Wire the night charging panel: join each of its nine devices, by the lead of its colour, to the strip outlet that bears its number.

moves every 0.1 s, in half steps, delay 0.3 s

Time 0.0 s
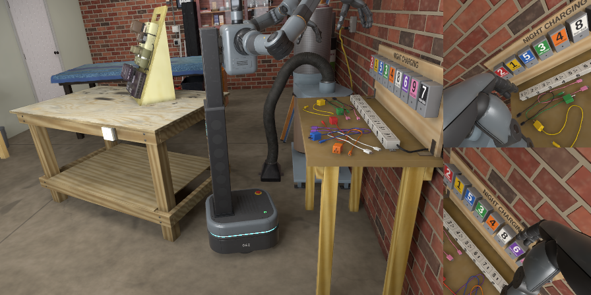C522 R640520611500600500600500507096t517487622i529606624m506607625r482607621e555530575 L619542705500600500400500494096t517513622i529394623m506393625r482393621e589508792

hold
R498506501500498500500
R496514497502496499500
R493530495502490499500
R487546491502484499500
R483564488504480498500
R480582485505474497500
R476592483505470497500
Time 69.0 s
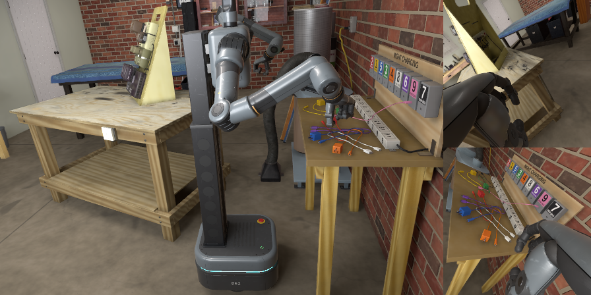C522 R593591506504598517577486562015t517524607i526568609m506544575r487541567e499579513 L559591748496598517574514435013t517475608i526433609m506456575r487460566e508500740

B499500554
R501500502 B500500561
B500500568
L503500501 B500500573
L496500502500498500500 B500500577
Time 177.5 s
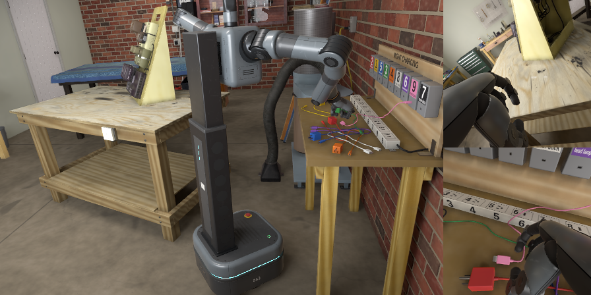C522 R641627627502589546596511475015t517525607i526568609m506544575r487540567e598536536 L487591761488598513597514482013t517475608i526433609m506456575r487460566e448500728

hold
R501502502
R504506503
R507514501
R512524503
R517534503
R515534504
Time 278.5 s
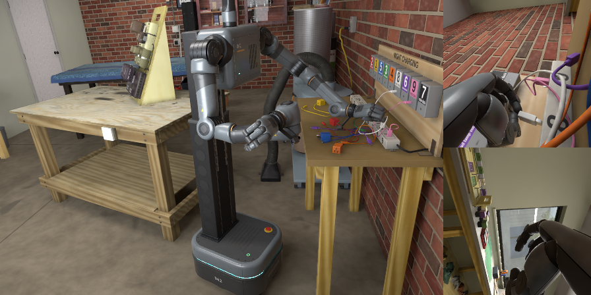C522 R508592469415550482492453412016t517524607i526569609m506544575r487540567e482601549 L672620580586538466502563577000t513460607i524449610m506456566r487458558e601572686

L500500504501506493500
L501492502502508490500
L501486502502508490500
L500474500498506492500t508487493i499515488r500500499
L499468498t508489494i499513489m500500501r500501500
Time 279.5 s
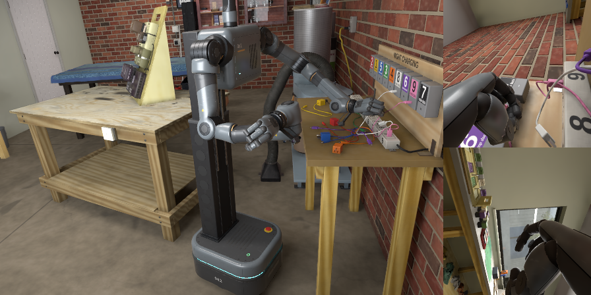C522 R509592469415550481492453412016t517524607i526569609m506544575r487540567e482601549 L672612580587530460513562577000t515451602i523460603m506455564r487458557e603567688

L500464500t503509506m500501505r500501505
L500464500i501491505m500501507r500501506
L500466500m500500507r500501506
L501472502t503509504i501493503r500501504
L500476500t502509504m500500503
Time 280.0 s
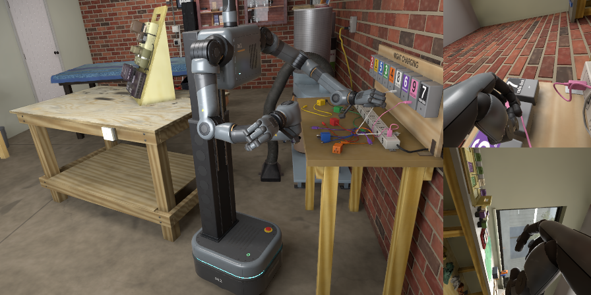C522 R509592469415550482492453412016t517524607i526569609m506544575r487540567e482601549 L672601580587530460514562577000t514451603i524456606m506457569r487459562e603563692

L500486500i501492503m500500502r500500502
Lt501510504
L500500500i501491504
hold
Lt500511504i501491504
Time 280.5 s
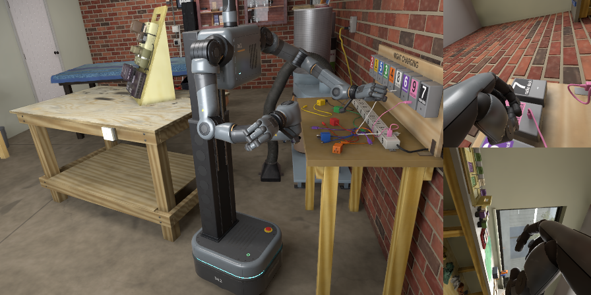C522 R509592469415550482492453412016t517524607i526569609m506544575r487540567e482601549 L672596580587530460514562577000t514451603i524455606m506457573r487460566e603561694

R500500500 Li501491504
Li501490504
Lt500508502i500494502
Lt501498499i500503498m500500499r500500498
L496498502t503489494i499511493m500500497r500500497
L490496503t505483491i499516489
L482494504t504486492m500500497r500500497
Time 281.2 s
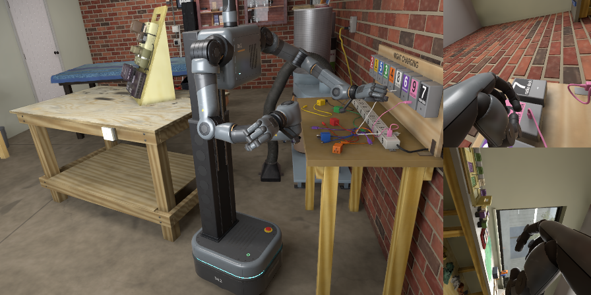C522 R509592469415550482492453412016t517524607i526569609m506544575r487540567e482601549 L672596580587530460514562577000t513462606i525446609m506456574r487460567e603561694

L476494505t503493497i500506496m500500497r500500497
L473494504t502499500i500501499m500500497
L473492504t501504502i500497502m500500497r500500497
L478492504t501505502i500496502m500500497
L484494503i500497502m500500497r500499498
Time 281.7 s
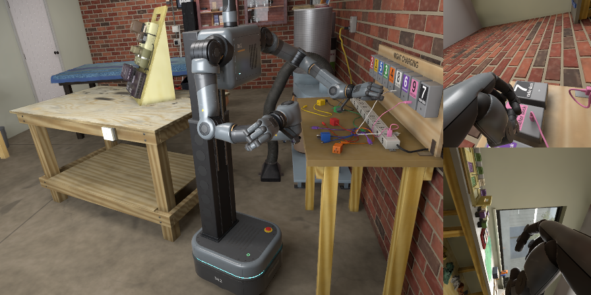C522 R509592469415550482492453412016t517524607i526569609m506544575r487540567e482601549 L668595581586531460514562577000t513455603i524452606m506456570r487459562e602561696

L492498502m500500499
Lt501496498i500504497m500500501r500499501
Lt503489494i499511492r500500501
Lt504484491i499514489m500499499r500500499
L498500501t503489494i499510493m500500497r500499497
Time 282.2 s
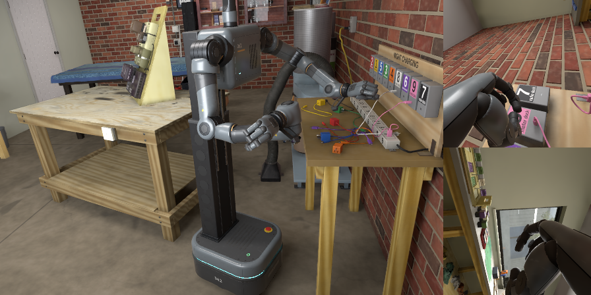C522 R509592469415550482492453412016t517524607i526569609m506544575r487540567e482601549 L664593582587530460514562577000t514460605i524448608m506456566r487459559e600561699

L492498502502500504500t503496497i500504496m500500499r500500499
L483498502505500506500t501510503i501490502m500501505r500501504
L466496503508502512500t499520504i502479504m500500506r500501505
L447496506511506519500t498521505i502479504m500500506r500501506
L427494506518506527500t500514502i501487502m500500506r500501505
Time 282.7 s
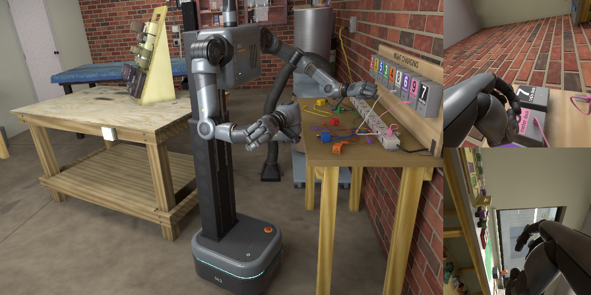C522 R509592469415550482492453412016t517524607i526569609m506544575r487540567e482601549 L662593582586532460513562578000t514455602i524452605m506456565r487458558e600561699

L414492506521508534500t502506501m500500504e495454531
L416494505523510538500t503501500i500501500r500500502e512428521
L430500503523508538500t502499500
L458514496525508539500t502499500
L491526491526508541500t501499500i500501500
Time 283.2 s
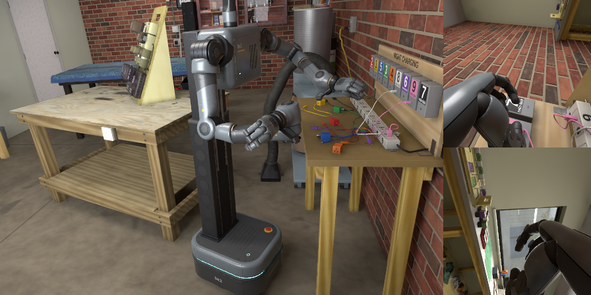C522 R509592469415550482492453412016t517524607i526569609m506544575r487540567e482601549 L642593584570560463503550587016t515476607i526431609m506456575r487460566e598550707

L524534486524508540500
L550540480523506538500t501499501i500501500
L562544477522506536500
L564548476518506533500t501499501i500501500
L558550478516506528500t501499500
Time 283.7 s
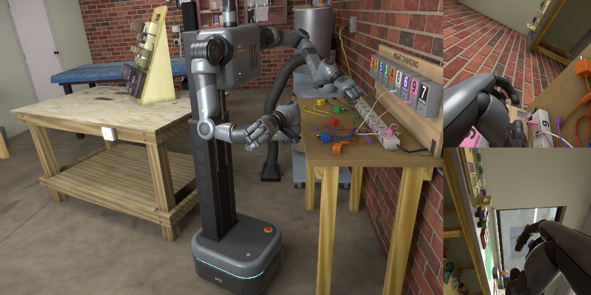C522 R509592469415550481492453412016t517524607i526569609m506544575r487540567e482601549 L640602581541588476497528596014t516475607i526433609m506456575r487460566e608535699

L547552482513504523500
L536548487511502517500
L522542494507502510500
L511532499
L501524502503500501500
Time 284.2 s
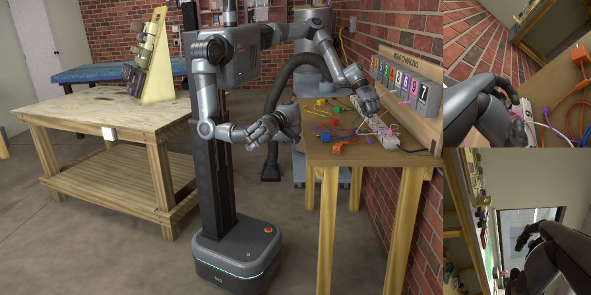C522 R509592469415550481492453412016t517524607i526569609m506544575r487540567e482601549 L653616576517598487497514599012t518474608i526434609m506456575r487460566e619523676

L499514503
hold
hold
hold
hold
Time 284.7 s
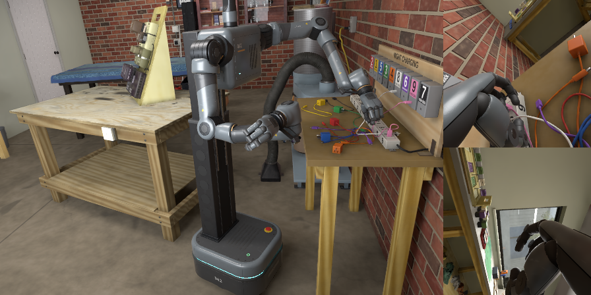C522 R509592469415550482492453412016t517524607i526569609m506544575r487540567e482601549 L655622576515598489497512599012t518474608i526434609m506456575r487460566e620524672

L500506500
L501514497
L501526493
L501534493
L501538493
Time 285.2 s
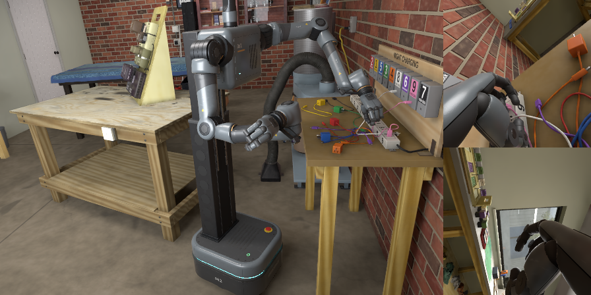C522 R509592469415550482492453412016t517524607i526569609m506544575r487540567e482601549 L655623576515598489497512599012t518474608i526434609m506456575r487460566e620525672

L502536495
L501530497
L500522500500500500500
L499514498
L500508500
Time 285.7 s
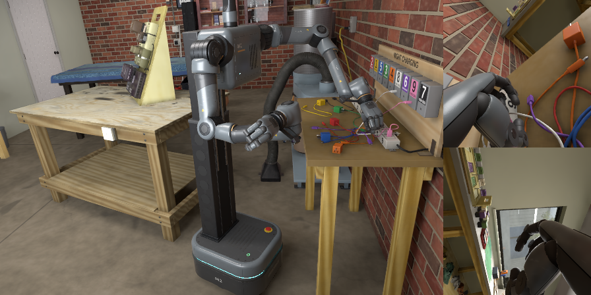C522 R509592469415550482492453412016t517524607i526569609m506544575r487540567e482601549 L655632574515598489497512599012t518474608i526434609m506456575r487460566e621533669

hold
hold
hold
Lt500496500i500505500
hold
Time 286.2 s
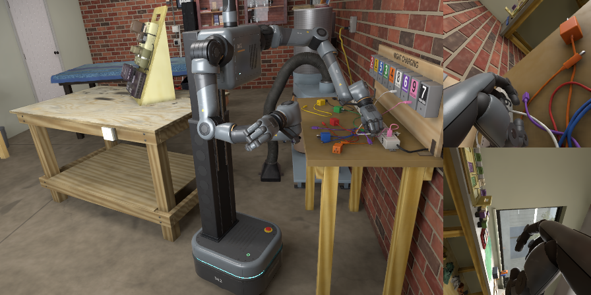C522 R509592469415550482492453412016t517524607i526569609m506544575r487540567e482601549 L655635574515598489497512599012t518474608i526434609m506456575r487460566e621536669

Li500505500
Lt500498500i500505500
Lt500498500i500505500
Li500505500
Lt500498500i500505500
Lt500497500i500505500
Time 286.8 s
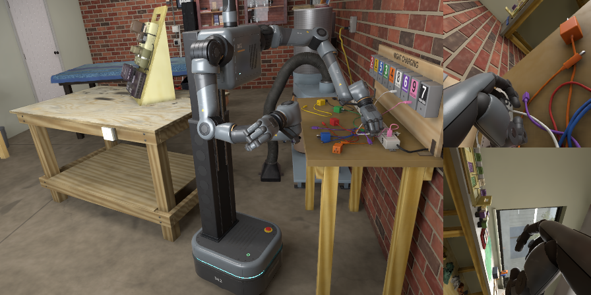C522 R509592469415550482492453412016t517524607i526569609m506544575r487540567e482601549 L655635574515598489497512599004t518470608i525440609m506456575r487460566e621536669

Lt499496500i499505500
Lt500495500i500505499
Lt500495500i500505499
Lt500495499i500505498
Lt500495499
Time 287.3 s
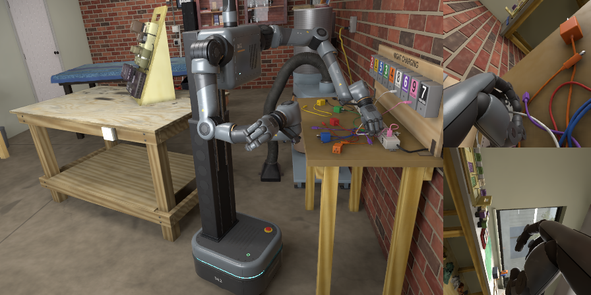C522 R509592469415550482492453412016t517524607i526569609m506544575r487540567e482601549 L655634574515598489497512599000t518466608i524447609m506456575r487460566e621536669

Lt501496497
Lt501493496i500507495m500500497r500500497
Lt501490494i499510493
Lm500500497r500500497
Lm500500497r500500497
Lt501492497m500500497r500500497
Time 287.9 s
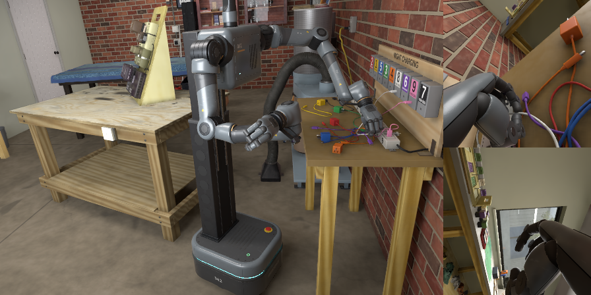C522 R509592469415550482492453412016t517524607i526569609m506544575r487540567e482601549 L655634574515598489497512599000t518464608i524450609m506456573r487460565e621536669

Lm500500497r500500497
Lm500500497r500500497
Lm500500497
Lm500500497r500499497
Lm500500497
hold
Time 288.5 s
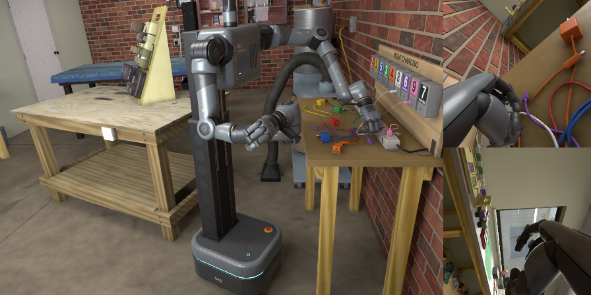C522 R509592469415550482492453412016t517524607i526569609m506544575r487540567e482601549 L655634574515598489497512599000t517461606i524452608m506456568r487460560e621536669

Lm500499498r500499499
hold
L500496500r500498499
L500492500
L500486500
L500482500
L499480498
L499484498
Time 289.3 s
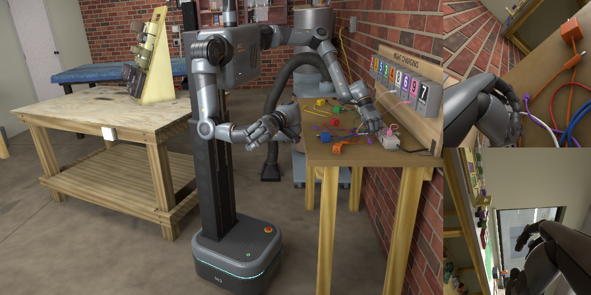C522 R509592469415550482492453412016t517524607i526569609m506544575r487540567e482601549 L655634574515598489497512599000t517461606i524452608m506455564r486457556e621535669

L500490500
hold
hold
hold
L502492504
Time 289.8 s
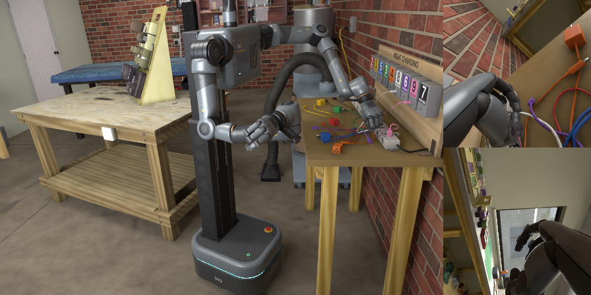C522 R509592469415550482492453412016t517524607i526569609m506544575r487540567e482601549 L655630574515598489497512599000t517461606i524452608m506455564r486457556e621532669

L505484506500498500500
L509472509500496500500
L511462513500494500500
L513456518500494500500
L513454518500494500500
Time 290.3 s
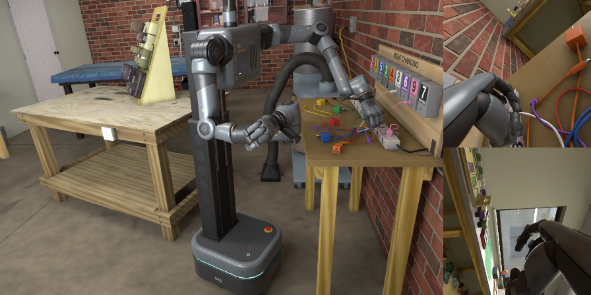C522 R509592469415550482492453412016t517524607i526569609m506544575r487540567e482601549 L656627575515598489496512599000t517461606i524452608m506455564r486457556e621529670

L513452518501492502500
L511454517501492502500
L505452515500492500500
L502452517500490500500
L497452517500490500500i500508495
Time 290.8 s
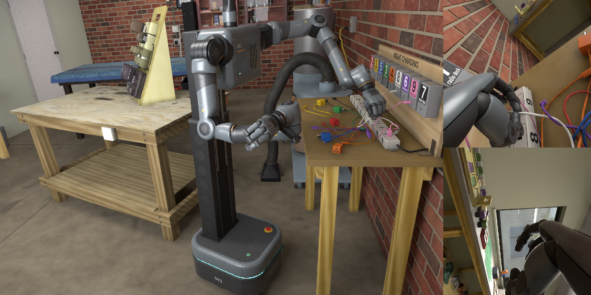C522 R509592469415550482492453412016t517524607i526569609m506544575r487540567e482601549 L659616579516598490490511599000t517461606i524452608m506455564r486457556e620520673

L494450516500490500500
L494450514500490500500
L494450514501490502500
L495452513501490502500t502491496
L495456513500490500500
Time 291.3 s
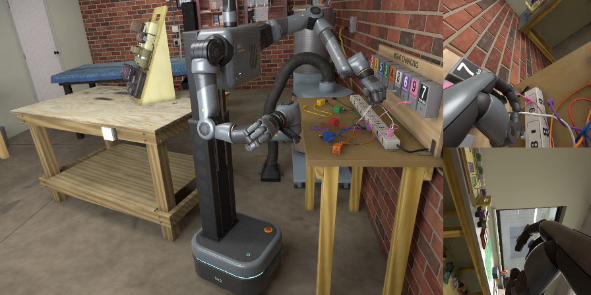C522 R509592469415550482492453412016t517524607i526569609m506544575r487540567e482601549 L660603584517598491482512598000t517461607i524452608m506455564r486457556e616511680

L496468511500492500500
L497478508500494500500
hold
hold
hold
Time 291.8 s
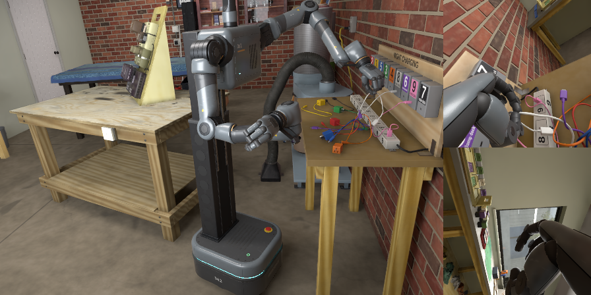C522 R509592469415550482492453412016t517524607i526569609m506544575r487540567e482601549 L659591588517598493472512595000t517461607i524452608m506455564r486457556e611504687

hold
L500498500
hold
hold
hold
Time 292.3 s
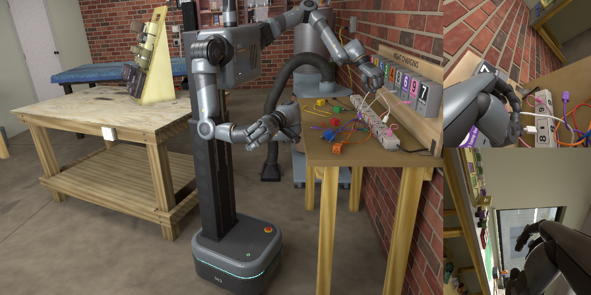C522 R509592469415550482492453412016t517524607i526569609m506544575r487540567e482601549 L658590588517598493472512595000t517461607i524452608m506455564r486457556e611504687

hold
hold
hold
hold
hold
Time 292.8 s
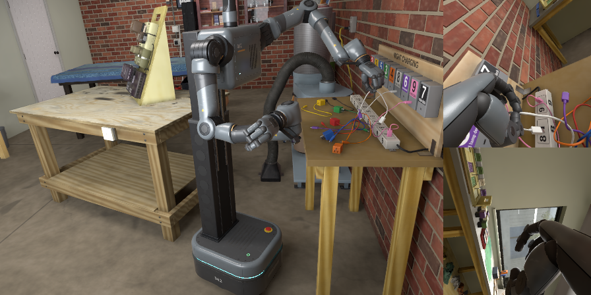C522 R509592469415550482492453412016t517524607i526569609m506544575r487540567e482601549 L659590588517598493472512595000t517461607i524452608m506455564r486457556e611504687

hold
hold
hold
hold
hold
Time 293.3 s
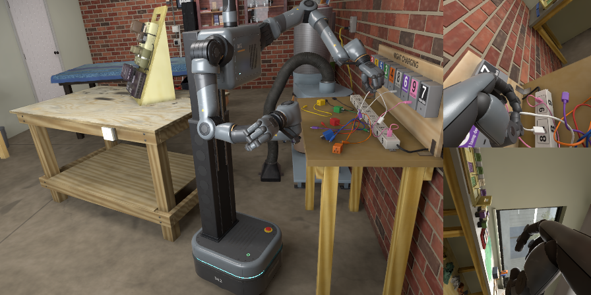C522 R509592469415550482492453412016t517524607i526569609m506544575r487540567e482601549 L659590588517598493472512595000t517461607i524452608m506455564r486457556e611504687

hold
hold
hold
Le501512506
Le501524515
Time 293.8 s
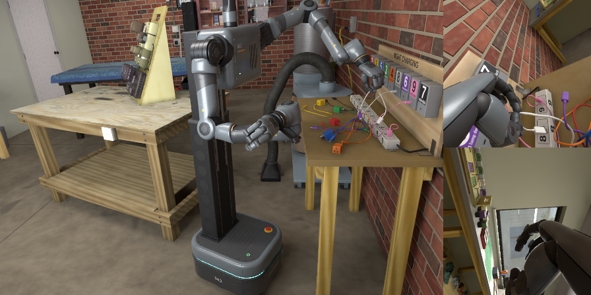C522 R509592469415550482492453412016t517524607i526569609m506544575r487540567e482601549 L659590588517598493472512595000t517461607i524452608m506455564r486457556e611504687

Le502534517
Le500532518
Le499530516
Le499532516
Le500534513
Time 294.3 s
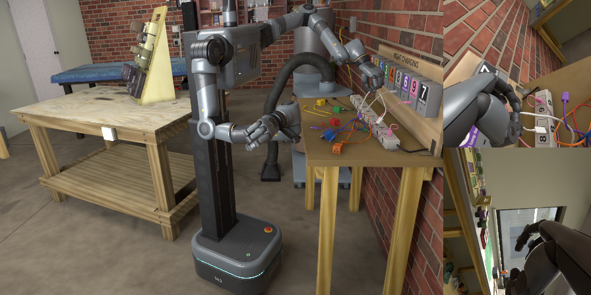C522 R509592469415550482492453412016t517524607i526569609m506544575r487540567e482601549 L658590588517598493472512595000t517461607i524452608m506455564r486457556e611510690

Le500536513
Le499534512
L500500500e497534512
L500500500e498538510
Le497540512
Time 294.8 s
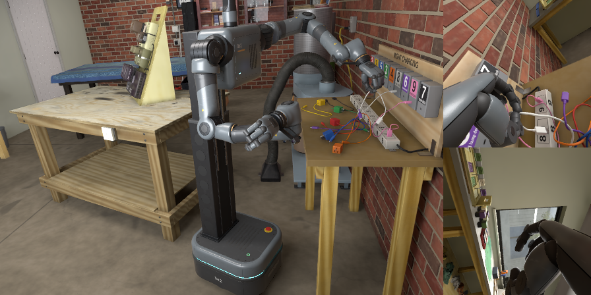C522 R509592469415550482492453412016t517524607i526569609m506544575r487540567e482601549 L658590588517598493472512595000t517461607i524452608m506455564r486457556e611519694

Le497542508
Le498544505
L499500498e495550504
Le494552505
L498500501502500499500e494554501
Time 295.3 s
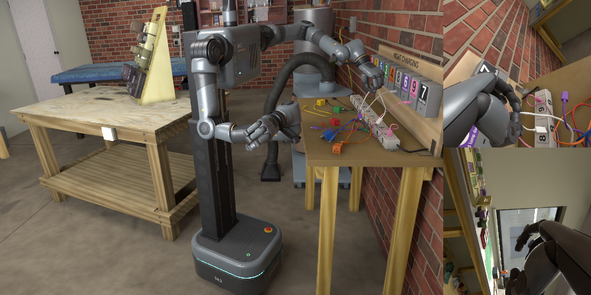C522 R509592469415550482492453412016t517524607i526569609m506544575r487540567e482601549 L659590588517598493472512595000t517461607i524452608m506455564r486457556e610527696

Le492564497
L500498500500500500500e488570494
Le486574489
L499500498e483576484
Le481580478
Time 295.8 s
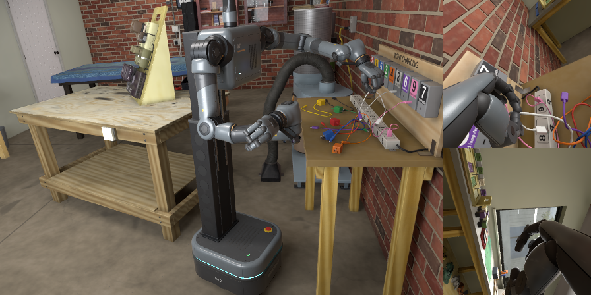C522 R509592469415550482492453412016t517524607i526569609m506544575r487540567e482601549 L658590588517598493472511595000t517461607i524452608m506455564r486457556e609542697

Le477582471
Le475580461
L498500501e478560468
L496498502501498497500e487530486
L492490502500498491500
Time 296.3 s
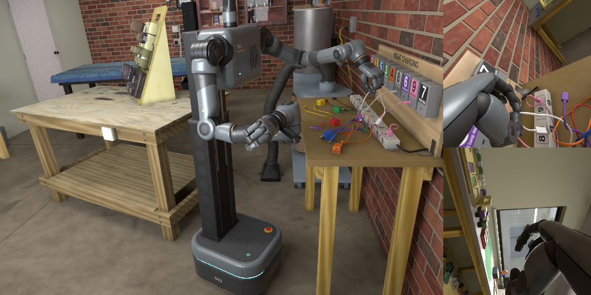C522 R509592469415550482492453412016t517524607i526569609m506544575r487540567e482601549 L659590588517598493472512595000t517461607i524452608m506455564r486457556e602568690

L490482503499496485500
L487478504498494479500
L482474504497492475500
L478468506497490470500
L477464507497490466500
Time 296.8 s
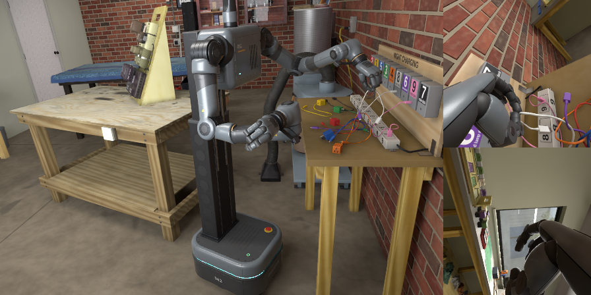C522 R509592469415550482492453412016t517524607i526569609m506544575r487540567e482601549 L657588589525596493470515594000t517461607i524452608m506455564r486457556e599572689

L478466509497490466500
L477468511498488468500
L479472517499484471500
L483480524499480476500
L487486533498478483500
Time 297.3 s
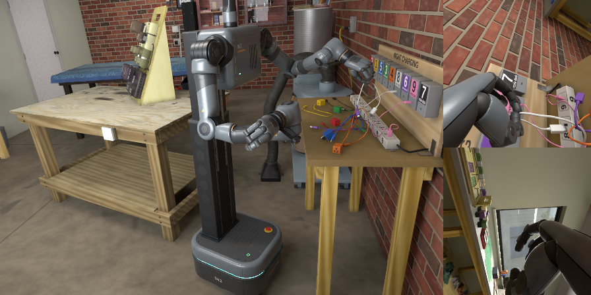C522 R509592469415550482492453412016t517524607i526569609m506544575r487540567e482601549 L652577591555583494467528590000t517461607i524452608m506455564r486457556e591576695

L489492541499474489500
L492500548501472493500
L495506554501470497500
L497508557502468499500
L495508558502466499500
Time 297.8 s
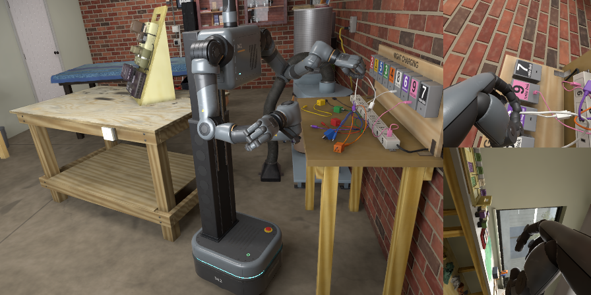C522 R509592469415550482492453412016t517524607i526569609m506544575r487540567e482601549 L649574600566575506454534582000t517461607i524452608m506455564r486457556e586580696

L496510555501466502500
L497514555499468503500e472518498
L499520554495470504500e464524495
L498524552495472507500e465520497
L500528551494474510500
